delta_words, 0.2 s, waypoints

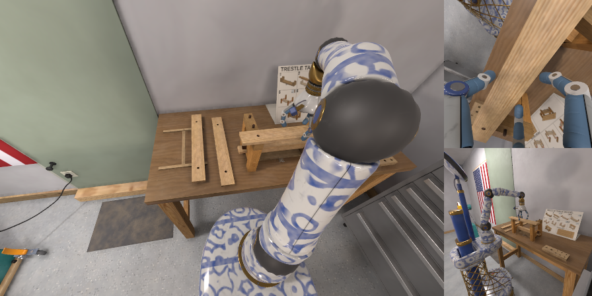R 285 421 445, 1 100 -1, -14 1 99, 82, tips 0 -51 147, 41 26 146, -41 25 147. Base. Camera 642, 0 77 63, 100 0 0

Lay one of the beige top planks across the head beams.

R left 20 up 19 away 4 tipaway 0 open 17t500495500i509503500m491503500 B500501500
